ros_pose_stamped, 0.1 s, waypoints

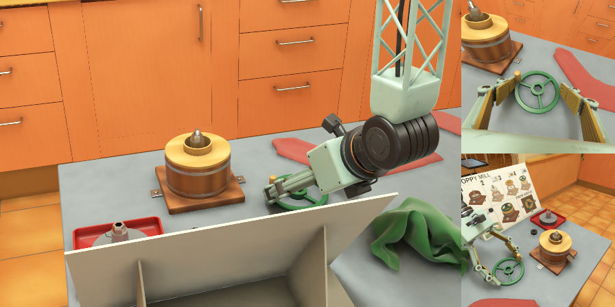R 769 230 24, 69 15 -71, 21 -98 0, 123. Camera -110 643 706, 81 -25 -53, -29 -96 1
pose: {position: {x: 0.7692, y: 0.2298, z: 0.0240}, orientation: {x: -0.919, y: -0.099, z: -0.379, w: 0.039}}
gripper: {position: 0.1231}

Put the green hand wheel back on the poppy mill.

pose: {position: {x: 0.7721, y: 0.2394, z: 0.0439}, orientation: {x: -0.918, y: -0.098, z: -0.381, w: 0.041}}
gripper: {position: 0.1124}
